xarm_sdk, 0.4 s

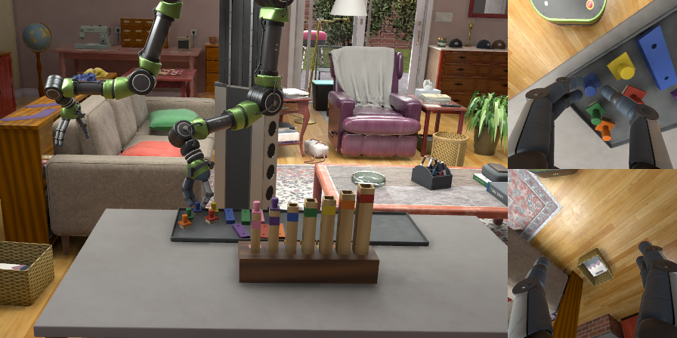R 275 -600 114, 0 0 -100, 100 0 0, 126, tips 0 -75 146, 12 74 147, -12 74 147. L 413 152 46, 0 0 -100, 7 100 0, 26, tips 0 22 145, 12 -21 146, -12 -21 146. Base. Camera 1790 1198 722, -81 -49 -31, -53 85 3
right.set_servo_cartesian([274.5, -599.6, 114.0, -179.9, -0.1, 90.0])
right.set_gripper_position(850)
right.move_thumb(0.0, -74.8, 145.6)
right.move_index(11.5, 73.6, 146.7)
right.move_middle(-11.5, 73.6, 146.7)
left.set_servo_cartesian([413.5, 151.9, 46.2, 179.8, 0.1, 175.9])
left.set_gripper_position(172)
left.move_thumb(0.0, 21.6, 144.9)
left.move_index(11.5, -20.9, 146.4)
left.move_middle(-11.5, -21.3, 146.2)
base.move(0.0, 0.0, 0.0)

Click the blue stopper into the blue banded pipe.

right.set_servo_cartesian([274.3, -599.6, 113.9, -179.9, 0.0, 90.0])
left.set_servo_cartesian([414.4, 152.7, 43.7, 179.8, 0.2, 175.9])
left.move_thumb(0.0, 22.5, 144.8)
left.move_index(11.5, -21.6, 146.3)
left.move_middle(-11.5, -21.0, 146.1)
base.move(0.0, -0.1, 0.0)
